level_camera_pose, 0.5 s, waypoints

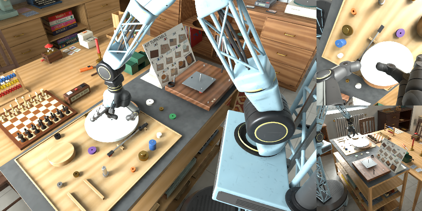R -175 722 711, 2 100 2, -99 1 15, 37, tips 0 -33 158, 30 125 157, 0 27 160, -30 119 162. Base. Camera 1709, -1 67 74, 100 1 0
R456680428502600502401501515037t500500500i500500500m500500500r500500500 B500500500

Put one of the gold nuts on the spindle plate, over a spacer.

R424688396500600501400500498037t500501501i500499500m500499500r500505495
